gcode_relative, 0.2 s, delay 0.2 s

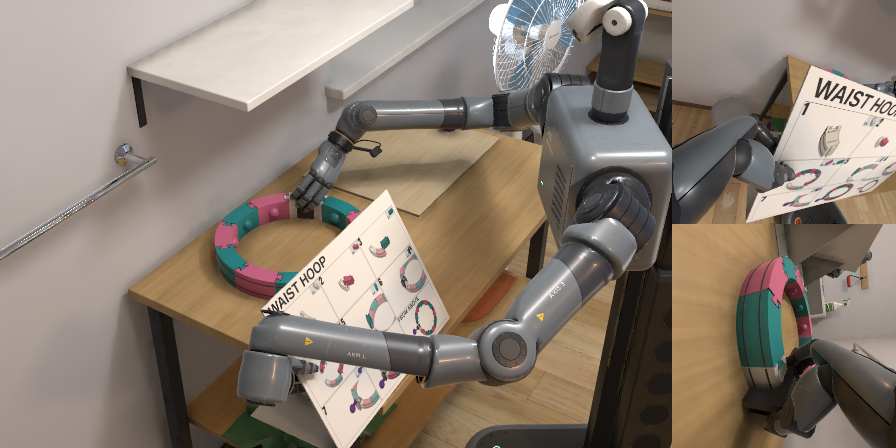R 600 -389 47, 61 -10 -79, 17 99 1, 59, tips 16 9 124, 27 84 125, 6 85 124, -15 78 121. L 580 301 149, -67 -55 -50, -74 44 51, 0, tips 17 -39 124, 24 -52 126, 6 -53 124, -13 -54 121. Camera 510 1410 1205, 1 -82 -57, -100 0 -2

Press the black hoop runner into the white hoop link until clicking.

T1 G91 G1 X-0.3 Y0.0 Z-4.7 A0.0 B0.0 C0.0 S44.4
T2 G91 G1 X-0.1 Y0.1 Z0.0
